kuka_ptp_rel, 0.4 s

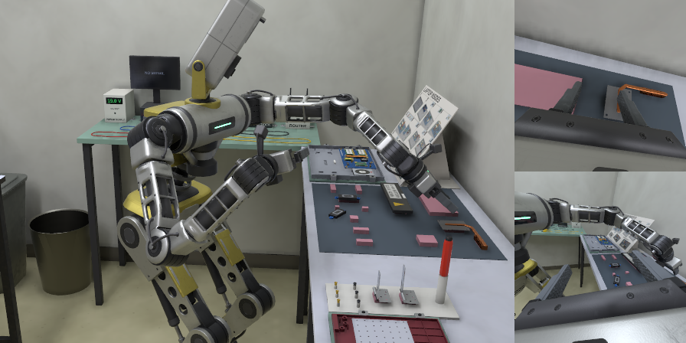R joints 34 24 -6 110 -62 88 -62, 367 -81 1008, -22 97 -8, 90 23 36, 110. L joints 95 26 -108 66 -130 67 87, 693 260 859, 65 40 -65, 53 -85 0, 66. Torso joints 281. Base. Camera 1055 -1197 1415, -54 78 -32, 82 57 2

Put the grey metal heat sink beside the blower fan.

L: PTP_REL {A1 -3.92, A2 -11.76, A3 2.02, A4 -20.88, A5 3.05, A6 -4.87, A7 -7.88}
